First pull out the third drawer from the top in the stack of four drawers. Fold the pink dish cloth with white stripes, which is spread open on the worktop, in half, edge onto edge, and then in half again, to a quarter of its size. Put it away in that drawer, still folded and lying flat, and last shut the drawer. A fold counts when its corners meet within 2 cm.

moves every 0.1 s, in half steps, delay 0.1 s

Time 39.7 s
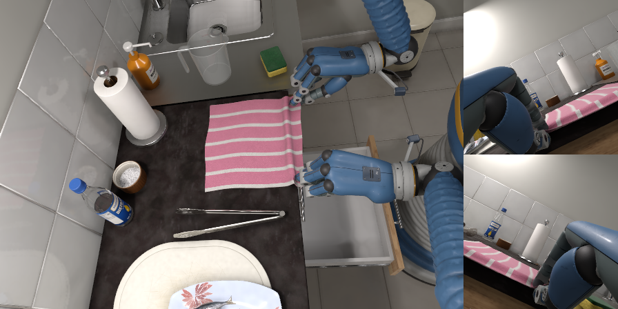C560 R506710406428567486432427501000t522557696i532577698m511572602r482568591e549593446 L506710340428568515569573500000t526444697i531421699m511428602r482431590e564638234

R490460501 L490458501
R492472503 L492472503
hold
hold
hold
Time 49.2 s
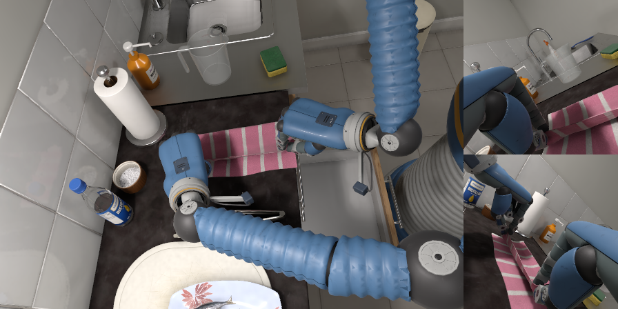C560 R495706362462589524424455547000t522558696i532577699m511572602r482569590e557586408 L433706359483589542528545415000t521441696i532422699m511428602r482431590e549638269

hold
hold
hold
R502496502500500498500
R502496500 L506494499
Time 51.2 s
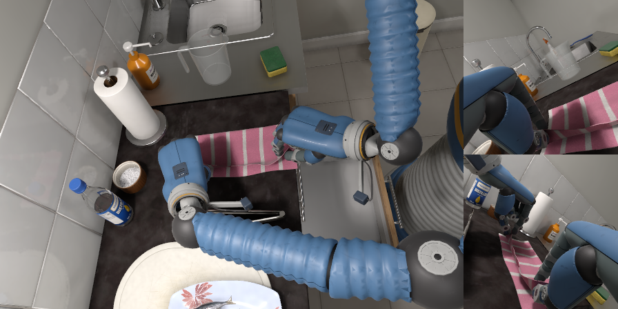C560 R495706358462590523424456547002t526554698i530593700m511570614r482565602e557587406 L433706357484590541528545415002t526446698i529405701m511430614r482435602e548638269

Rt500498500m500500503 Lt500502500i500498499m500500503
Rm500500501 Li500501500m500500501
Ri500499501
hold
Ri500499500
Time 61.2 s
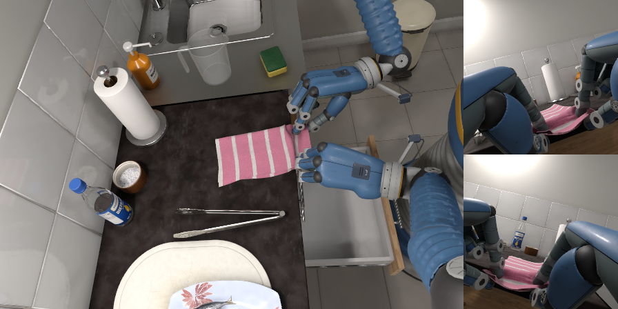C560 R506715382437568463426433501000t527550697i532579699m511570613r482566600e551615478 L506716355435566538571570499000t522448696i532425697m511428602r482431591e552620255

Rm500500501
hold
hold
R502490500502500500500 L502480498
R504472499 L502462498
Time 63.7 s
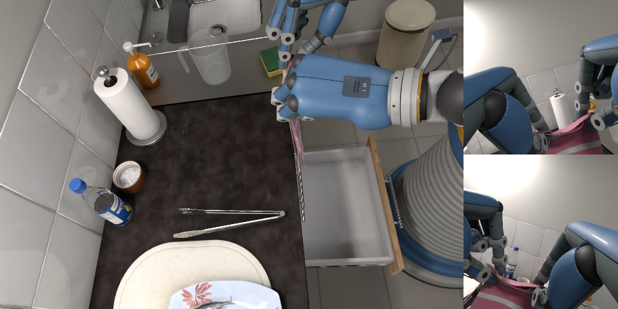C560 R500643382447577464418443498000t527550697i532575698m511571606r482568594e590552495 L500643355448577537582557496000t522448696i532425698m511427600r481430588e591555238

Rm500501497 Lt505492498m500501501r500500501
hold
Lr500501501
Rm500500499r500501499
R502498502
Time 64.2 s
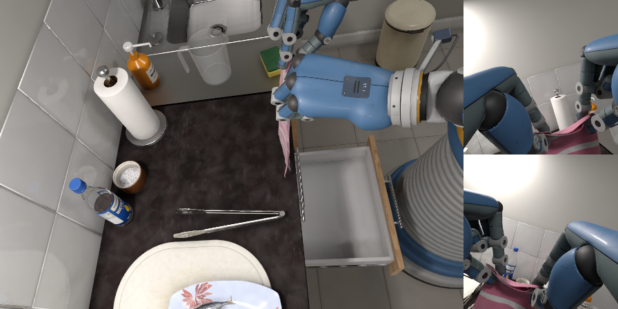C560 R500643382447577464418442498000t527549697i533574698m511572602r482568591e590552495 L500643355447577537582558496000t523449696i533426698m511428600r481431589e591556238

hold
R504498501500500498500
L504498501
hold
hold
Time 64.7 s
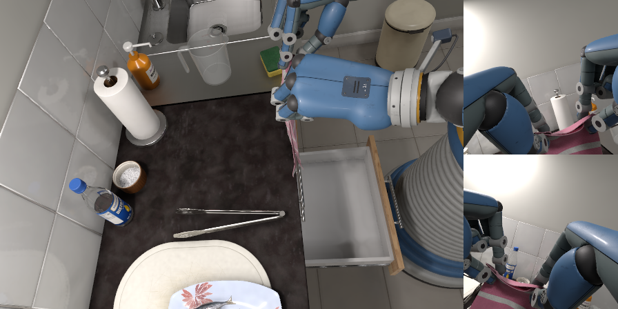C560 R500643382447577464418443498000t527549697i533574698m511572601r482569590e590552495 L500643355447577537582558496000t523449696i533426698m511428600r481431590e591556238

R502496500
hold
hold
hold
hold
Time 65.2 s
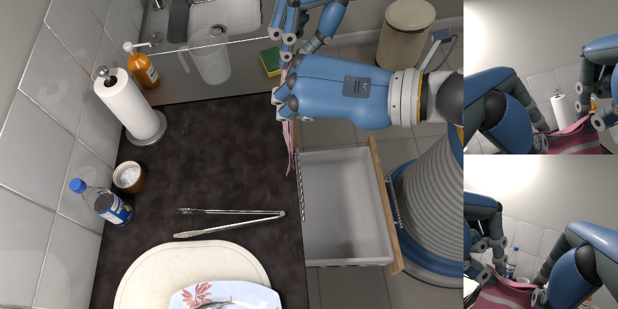C560 R500643382447577464418443498000t527549697i533574698m511572601r482569590e590552495 L500643355447577537582558496000t523449696i533426698m511428600r481431590e591556239

hold
hold
hold
hold
hold
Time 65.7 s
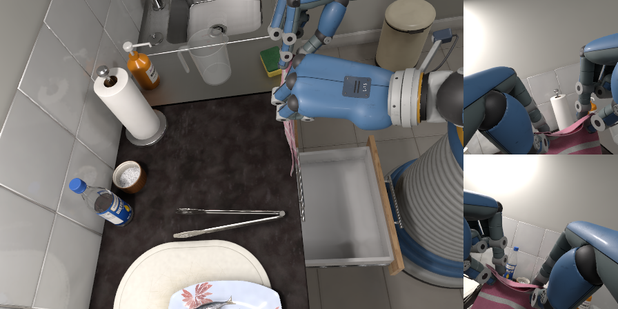C560 R500643382447577464418443498000t527549697i533574698m511572601r482569590e590552495 L500643355447577537582558496000t523449696i533426698m511428600r481431590e591556239

hold
hold
hold
hold
hold
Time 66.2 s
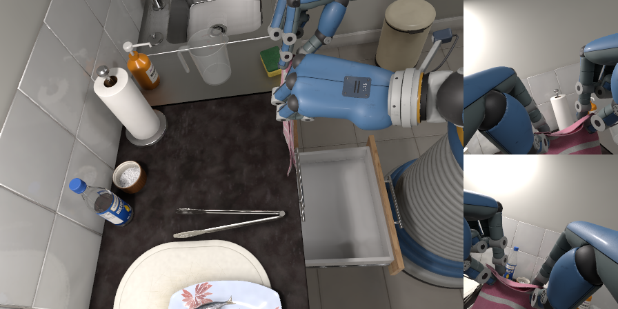C560 R500643382447577464418443498000t527549697i533574698m511572601r482569590e590552495 L500643355447577537582558496000t523449696i533426698m511428600r481431590e591556239

hold
hold
hold
hold
hold
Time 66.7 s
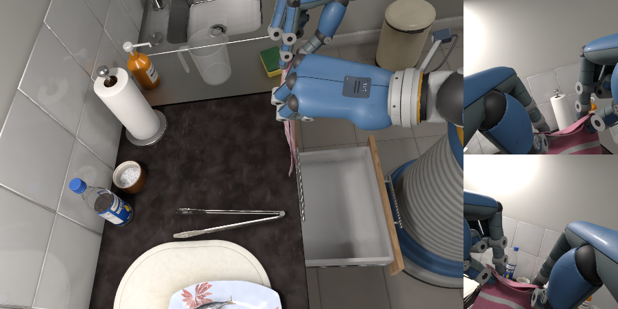C560 R500643382447577464418443498000t527549697i533574698m511572601r482569590e590552495 L500643355447577537582558496000t523449696i533426698m511428600r481431590e591556239

hold
R486502500 L488502500500498500500
R468510501500498502500 L472510500
R454524500 L458524500
R450536501t501513497i501490496 L452538501
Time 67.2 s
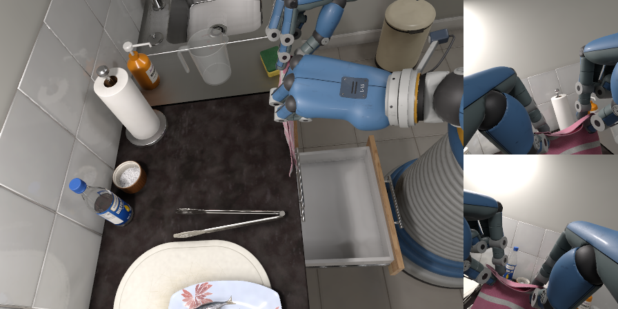C560 R497644382447577464418443498000t527549697i533574698m511572601r482569590e588554495 L497644355447577536582558497000t523449696i533426698m511428600r481431590e588557240

R450550501t501516495i501487494 L452550501t505488497i501511495m500500501
R450558501t501519494i502484493 L449558499t505485496i502514494
R441566500t502522493i504480491e438566487 L443566498t506482495i503517492
R433570499t502524492i504477489e435572485 L435572497t506479494i503521491
R427574500t503527491i505474487e435574481 L429576498t507476493i505523489
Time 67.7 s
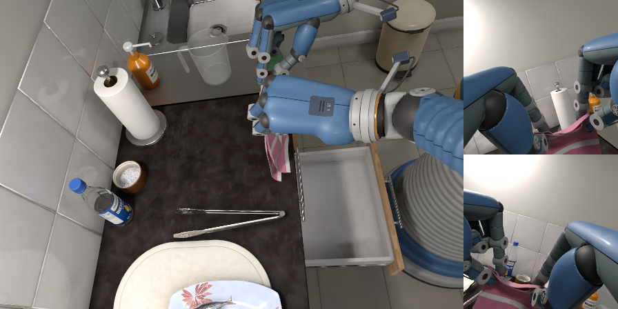C560 R484657382448577464418443497000t527550697i532575698m511572601r482569590e577565492 L484657355448577536582557497000t523448696i532426697m511428601r481431590e577567243

R425574500e438574478 L427574498t507474492i505525488
R427574500e442572478 L427574498
R429574500e444578476 L427572498
R429572500500502502500e446578473 L427572498
R431572500e450578473 L431572498500500500500
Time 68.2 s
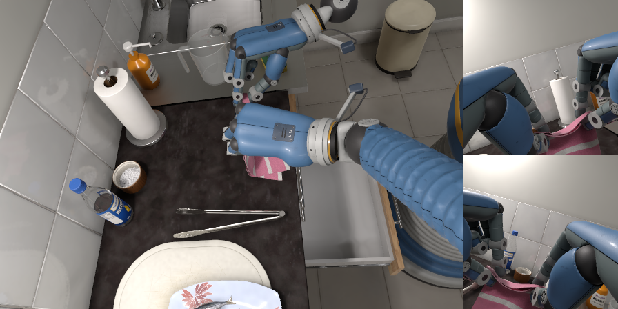C560 R467674381448577464418443497000t527551697i532575698m511572601r482569590e565579488 L467675355448577536582557496000t523448696i532426697m511428601r481431590e566581247

R453568498500502498500e458568476 L455568496500500498500
R483564496499500496500 L485562496499500496500
R520552497499500494500 L522550495501500494500
R544544498499502492500 L546544496501498492500
R554542498501502492500t502524493i504476489 L552540497501498492500t506477493i504522490m500500499e494524497
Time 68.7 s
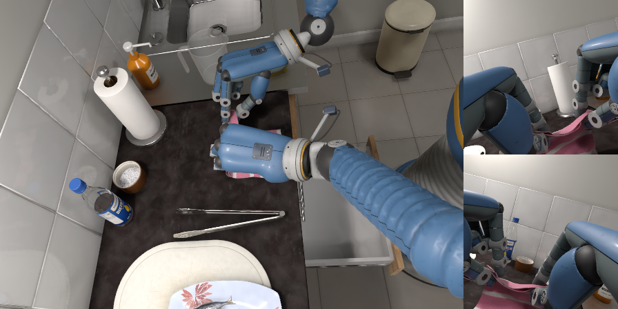C560 R461689381451579464416446497000t527551696i532575698m511572601r482569590e560588485 L461690354451579537584554496000t523448696i532426697m511428601r481431590e562590249

R550542497501502490500t502518495i503481492m500500499 L550542499499500490500t506482495i503517492e492524501
R544546498501500490500t502521493i504478490 L544548498499500490500t506479494i504520491
R542546498501500490500t502525492i504475488 L542546498499500490500t506475492i503522489
R540544500501498490500t502527491i504474487 L540542500499500490500t505478493i502518491
R536536499501498492500t502522494i504480491 L536534501499500492500t506484496i503514494r500499499
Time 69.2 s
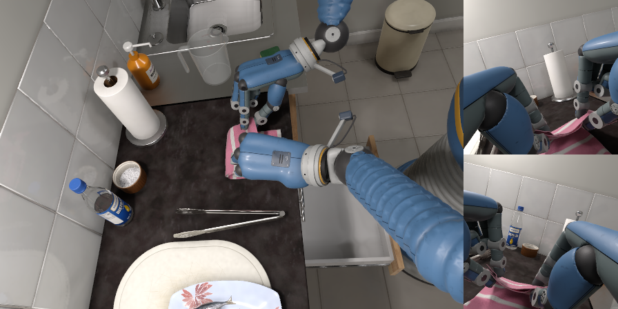C560 R472700380456582464412452498000t527550697i532575698m511572600r482569590e559591485 L471700354456582536588548497000t523449696i532426697m511428600r481431590e561594248

R524522501t501515496i502486494m500500499r500500499 L526522500t505491498i502509496m500499499
Rt501509498i502491497 Lt505492499i501508497
L504500499500502498500m500500501r500500501
R502496500m500500501
Ri501491496r500500501 Lt505491498r500501501
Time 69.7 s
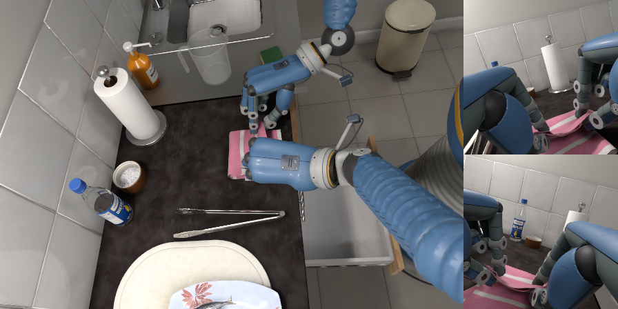C560 R475704380458583464411454497000t527550697i533575698m511572599r482569589e558592485 L476704354459584536589545496000t523449697i532426697m511428600r481430589e560594248

hold
R504492499 L504490501
R510464501 L510464503500500502500
R518430501500502502500e517460508 L517430504501500504500
R527398504501502504500t501511497i501488495 L525400503t505489497i502510496
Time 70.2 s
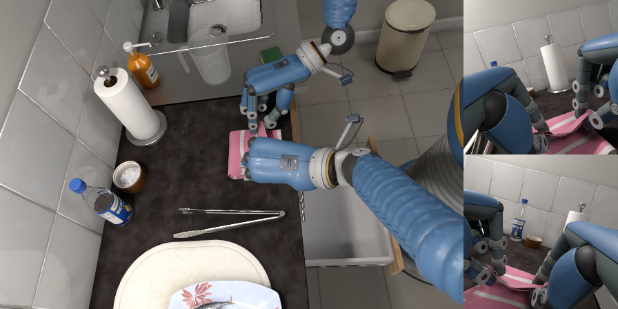C560 R476701380458583464411454497000t527550697i533576698m511572600r482569590e560589486 L476701354459583537589546496000t523449697i532426697m511428601r481431590e562591247

R535388503501500504500t501514496i502485494 L531384502499500504500t505486496i502513494e535428493
R535382503501500504500t502517495i503482492 L533380503t506483495i503516493e543422490
R536380501t502520494i504479491 L535378503t506480494i504519491
R538376501t502524492i504477489 L539376503t506478493i503522490
R543376502t503527491i505474487 L540374500t505475492i502525488
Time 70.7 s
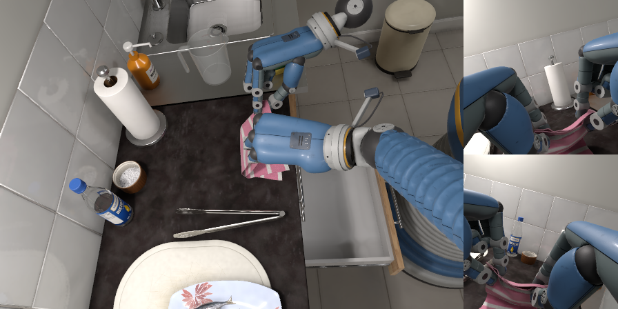C560 R483676381455582464413452498000t527550697i532575698m511572600r482569590e571570489 L482676354456582536588548496000t523448696i533426697m511428601r481431590e573572244

R545374502502500498500e574410510 L545374502i505525488
R547376502e578414507 L545376502500500498500
R549384501 L549384503
R555398500500500498500 L555398502e573428500
R563428499499500496500 L563428501499500496500e561446500
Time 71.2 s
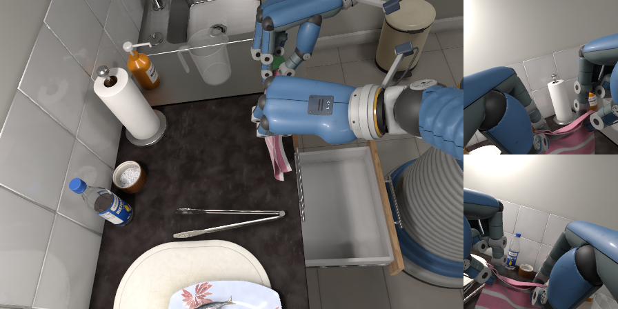C560 R493650381456583465412452498000t527551696i532576698m511572600r482569590e590550492 L492650355457583537588547496000t523448696i532426697m511428601r481431590e591552243

R568456498 L569456500e548464497
R573482500501498496500 L573482500499500496500e536476497
R573494500 L573494500499500496500e528484496
R573504500501500496500 L573504500e520488497
R569514500501500496500 L569514500497500496500e510494499
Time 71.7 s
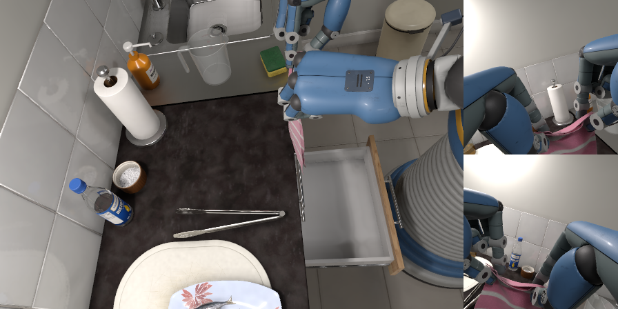C560 R508642381458583464411454498000t527551696i532576698m511572600r482569590e599544493 L508642354459583537589546496000t523448696i532426697m511428601r481431590e601545241

R546540500 L547540502497500496500
R522568499 L520568501
R500592498 L498592502
R486596500 L486596500
R470582500498500500500t502523493i504476489 L470582500500502500500t506477493i504522490
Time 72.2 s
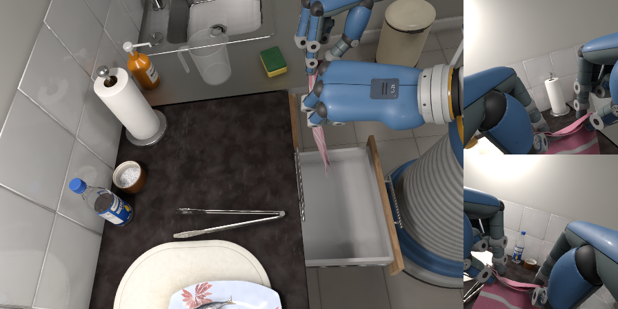C560 R514655381459584465411455498000t527551696i532576698m511572600r482569590e589550491 L514655354460584535589545496000t523448696i532426697m511428601r481431590e591552243

R454562500499500504500t502518495i503481492r500500499e431568498 L454562500501502504500t505482495i503517492m500500499e429568500
R434536501499500506500t502521494i504478490 L433536499501500508500t506479494i504520491
R419518501501500508500t502525492i503475488 L419518499501500508500t506476492i503523489
R411504502499500510500t502527491i503474487r500500501 L411504500501500510500t505474492i502524488m500500501
R409502503499500510500 L409500501501500510500
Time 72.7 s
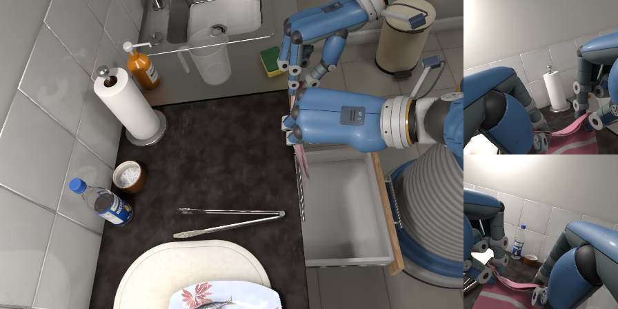C560 R500667381456583465412452498000t527550697i532575698m511572600r482569589e578561489 L500667355457583536588548496000t523448696i532426697m511428600r481431590e580563244

R409504503499500510500 L411504500501500510500
R411508502499500510500e463548495 L411510500501500510500e459548510
R413514502499500508500 L413516498501498510500e457552512
R415520502497500508500 L417520500501498508500e456554516
R417524502 L419522499501498508500
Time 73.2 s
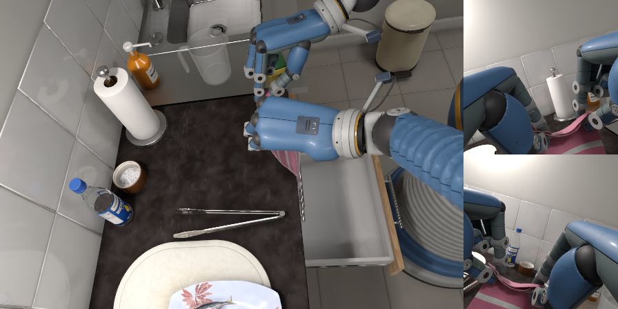C560 R480670381452580465415447497000t527551697i533575698m511572600r482569590e571569488 L479670355452580536585553495000t523448696i533426698m511428601r481431590e572571246

R420526503499502506500 L419524499
R422526503499502508500 L419526499501500508500
R423526501 L423528501
R439532500 L439532500
R460536502499500504500 L462536499503498506500
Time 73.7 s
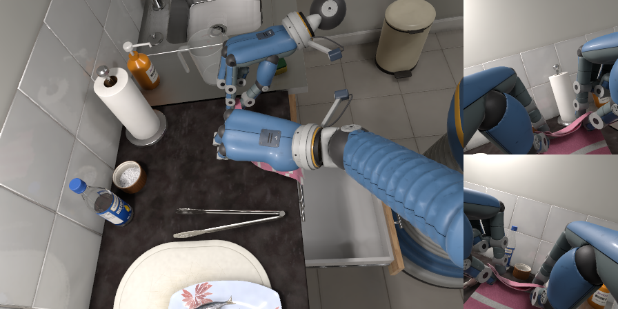C560 R461677381449578465417444497000t527551697i533575698m511572600r482569590e563579484 L460677355449578536583556495000t523448696i533426698m511428601r481431590e564581251

R486540502499500504500 L486538500
R500538502 L500538500
R506524499 L506524501
R504510499t502524493i504476489 L504510499t506477493i504523489
Rt501517495i502482492m500500499r500500499 Lt506483495i503517492m500500498r500499499
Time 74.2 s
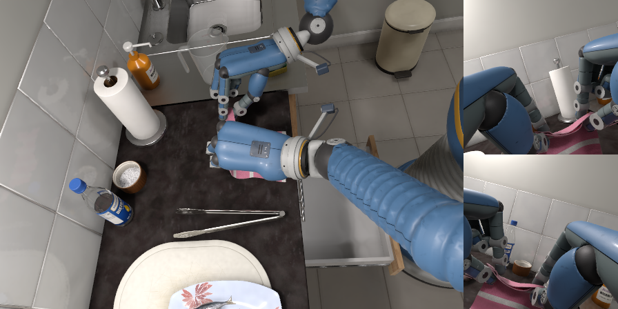C560 R457685381447577464418443498000t527551697i533575698m511572601r482569590e560586483 L457685355447577537582558496000t523448696i533426697m511428601r481431590e561588251

Rt501511497i502488495m500501498r499501498 Lt505490498i502510496m500499497r500499498
Rt500509498i498491496m500500499 Lt505492498i502508497m500500499
Rm500500501r499500500 Lr501500500
Ri500491496r500499501
Lm500500501r500501501
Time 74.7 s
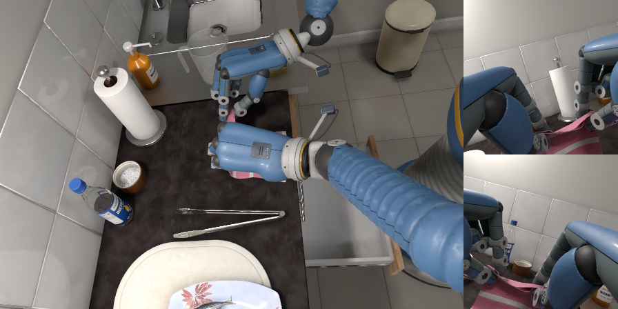C560 R457686381447577464418443498000t524551697i532575698m511572600r480570589e560586483 L457685355448577537582558497000t523449696i533426697m511428600r481430588e561588251

hold
hold
R507464491500494498500e507488505 L517464492499494496500r500500501e508478501
R514430482501486494500e524458513 L530432484501486494500
R519396475501478492500t504510498i502489496 L543398478503478492500t505489497i501509496m500500501
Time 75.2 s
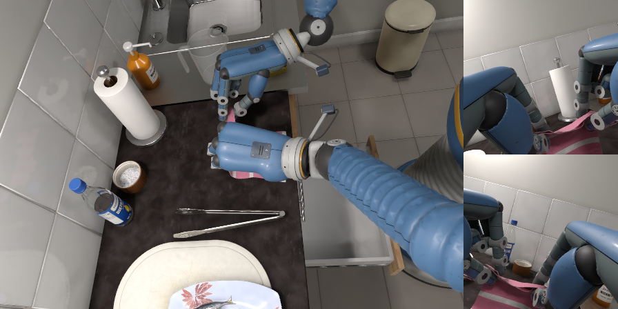C560 R457683380448577463418443496000t524551697i532576698m511573600r481569589e562583485 L458683354448577536582557498000t523449696i533426697m511428600r481431590e563584250

R524386472503472490500t504513496i503486494m500500501 L551388475503474490500t505486497i501512495
R520386469503468490500t504517495i503483492 L555384474503468490500t505483495i502516493
R514386468505462489500t504520494i503480491 L555386474502462488500t506480494i503519491
R509386464505456489500t505523493i505477489 L557388476502456488500t506477493i504521490e552392557
R509388460505452489500t505525492i505474488 L557390478502452488500t506474492i504524488e550400568
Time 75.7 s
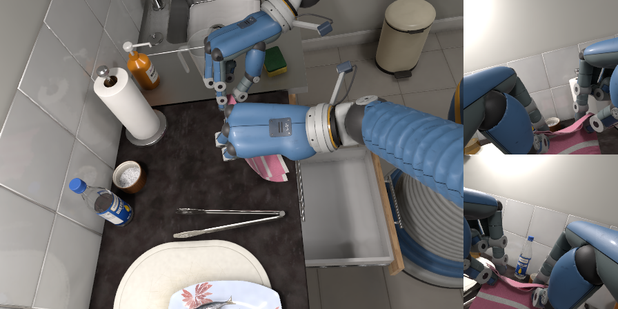C560 R462659373465582454417451474000t524551696i532575698m511573601r481569589e573566488 L469659347446580527584550520000t523449696i533426697m511428601r481431590e576560255

R507402461505450491500 L556406484502448488500e539416579
R503422461505450493500 L553426490503446490500e523434592
R497456464506450497500 L546458498503446490500
R491480465506450497500 L539480503503446492500
R491496465506452499500 L535494505503446494500
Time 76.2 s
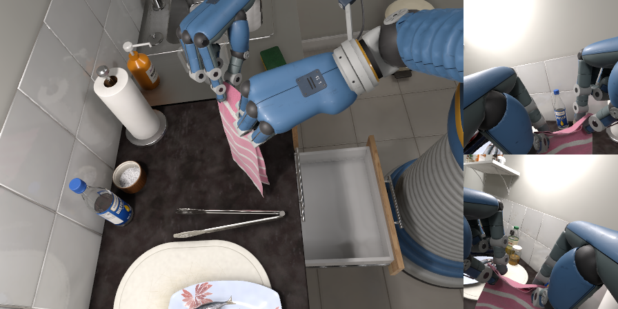C560 R464642363490587451431459441000t524551697i532575698m511573601r481569589e568572486 L480642343445583509573542554000t523448696i533426697m511428601r481431590e582545272

R493498463506452499500 L533498507503446495500
R496498460506454501500 L533498507505446495500
R502496457506454501500 L532496510505448495500
R504496455506456501500 L530496510507448495500
R506498455506456501500 L526498511507448495500
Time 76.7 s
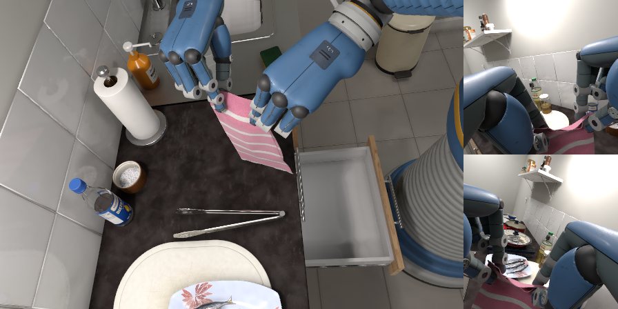C560 R463642356509590457458464416000t524551696i532575698m511573601r481569589e555586469 L487642344448585491546537581000t523448696i533426697m511428601r481431590e578545294

R508500458506460503500 L522500511507450495500
R509502462508464503500 L518502512505456495500e481524583
R513508476508472503500 L516508516506464497500e489520580
R512522496508482503500 L512520525506474499500e485524569
R511534519506490501500 L509532535506484499500
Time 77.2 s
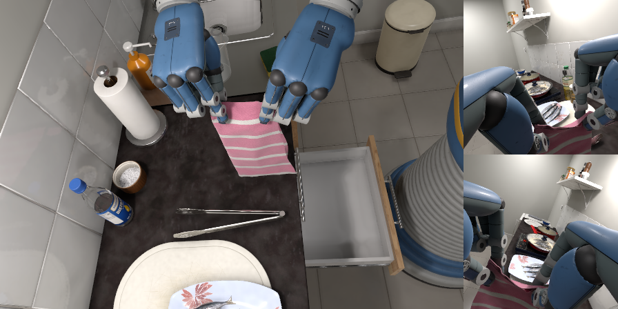C560 R465643349519592466485469406000t524551696i532575698m511573601r481569589e549595447 L491644346456587479516531594000t523448696i533426697m511428601r481431590e576548311

R507542533502494500500 L504542546504490497500
R505542548498494498500t505521494i504479491m500500499 L504542554504494497500
R504538560496494499500t504515496i502485494m500500498r500501499 L503538562502496500500
R506536570496494499500t504509498i502492497 L504534568502496500500
R507534576t504511497i502490496 L504534574
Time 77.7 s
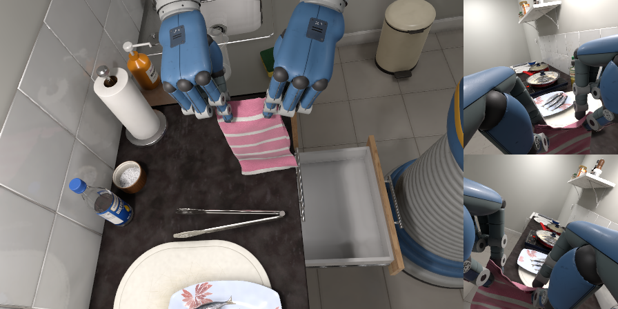C560 R465653358521592467490469406000t524550697i532574698m511573600r481570589e548600453 L492653357459588478508528596000t523448696i533426697m511428601r481431590e571557324

R507542576502496500500i502490496 L505542576504498499500
R506548574508496499500m500500501r500499501 L502548574506498499500
R506554570512496498500t504514496i502487494 L502556572508500499500
R508558568516494500500t504517496i502484493 L504558570512500500500e474572546
R506560568518496499500t504520494i503480491 L504560568514500500500e473574540
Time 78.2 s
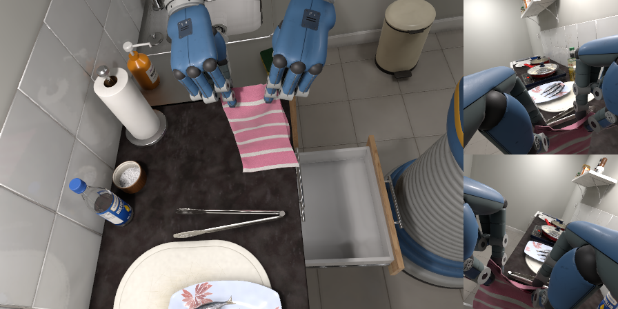C560 R465664376522593470493471404000t524551696i532575698m511573600r481569589e548604461 L492664375461590479506525597000t523448696i533426697m511428601r481431590e568569338

R508562568518496499500t505523493i504477489 L504560568514500500500
R507560564516498500500t506526492i505474488 L503562564514502500500
R508562555516498500500 L504562556514502502500
R506560542514498500500t504523493i503478489 L504562540516502502500
R505556522514498500500t505527491i504475488 L503556520516502502500
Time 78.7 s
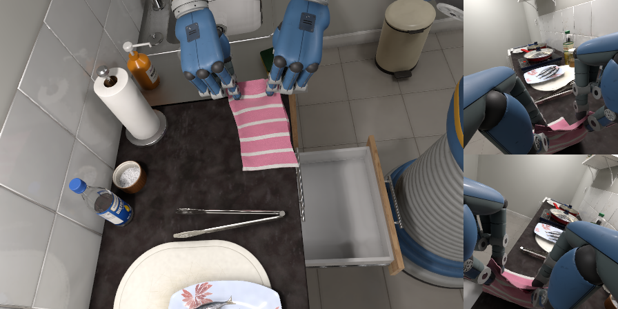C560 R466678391523596482495482402000t524550697i532574697m511573600r481569589e548607464 L492679391462591487505516599000t523448696i533426697m511428601r481431590e565582345

R505544505512498500500 L501544504
Rt505526492 L501524496508502501500
R508506497506500501500
Rt504521494i503480491
Rt504515496i502486494m500500498r500501499 Lt506479494i503520491m500500499r500500499
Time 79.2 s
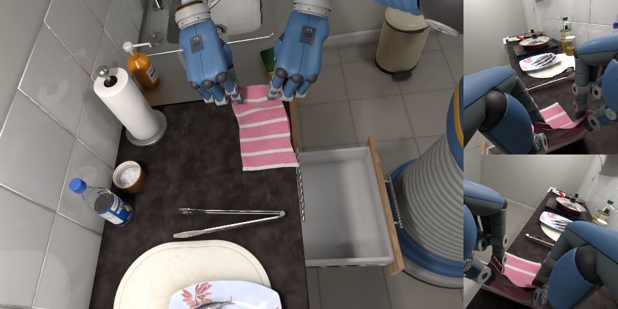C560 R465686393523597488496489401000t524551696i533574698m511573600r481569589e547609462 L492687393461592493506510599000t523448696i533426697m511428601r481431590e563583344

Rt503509498i501492497 Lt505486496i502514494m500500498r500499498
Rm501500500 Lt505492498i501508497
Rr500499501
Rm500500502 L501498494m500500501r500501501
L501496494
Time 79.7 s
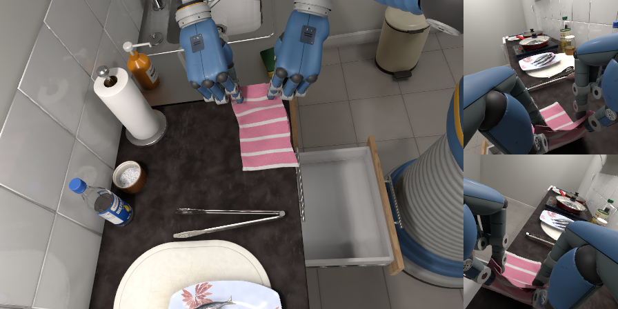C560 R465686393523597489496489401000t524550697i532574698m512573600r481569589e547609462 L492686393461592493506510599000t523450696i533427697m511428599r481430588e563583343

L501496494
Lr500500501
hold
hold
R510512468512498502500 L506512471514498500500
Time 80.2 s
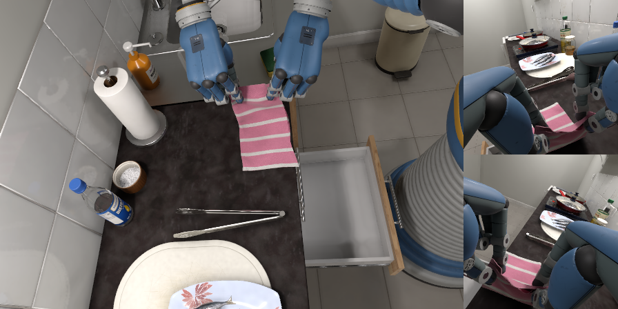C560 R466686393523597489496489401000t524550697i532574698m511573601r481569590e547609462 L492686392461592493506510599000t523450696i533427697m511427601r481431590e563583343

R515526437525496503500 L510526444526496500500
R520536412533494503500t504511497i502490496 L513536421533496501500t505489497i501509496
R518538411533494505500t504515496i502487494 L515538419531498502500t505485497i501512495
R515536423525496507500t504518495i502484493 L515538431525498503500t505482495i502515493
R515538437517496508500t505520494i504481491 L512538442518500501500t506480494i503518491
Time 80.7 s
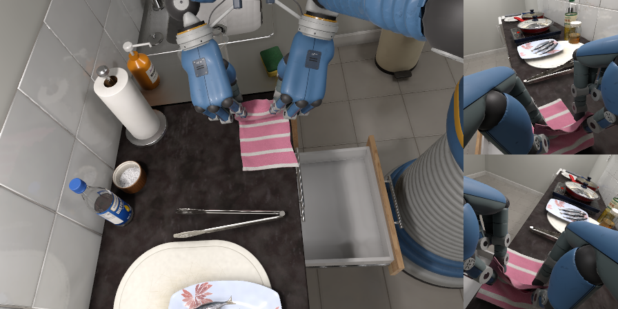C560 R468693380522597507499508400000t524551696i532575698m511573601r481569590e546607444 L493694380459591510504491599000t522449696i532426697m511427601r481431590e557577320

R514538443509496509500t505523493i504477489 L511540446512498500500t506477493i504521490
R514538443503494508500t505526492i505475488 L508540444512498498500t506474492i504525488
R514538441501494508500 L508540442512496498500t506475492
R514536441499494506500 L508538440512496498500
R513534446499494506500t505520494i504480491 L508536444512496498500
